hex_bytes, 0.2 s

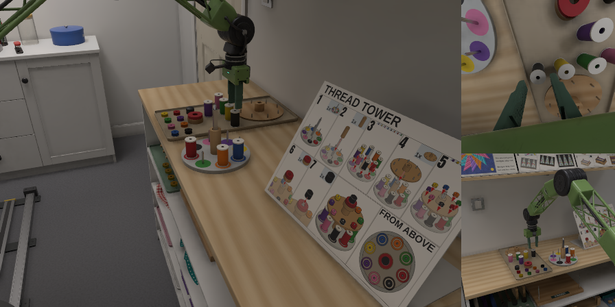R 14 471 1183, 0 100 0, -39 0 92, 44. Base. Camera 1369, 0 48 88, 100 0 0

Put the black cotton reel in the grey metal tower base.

7FE80186D80080080094B800800800
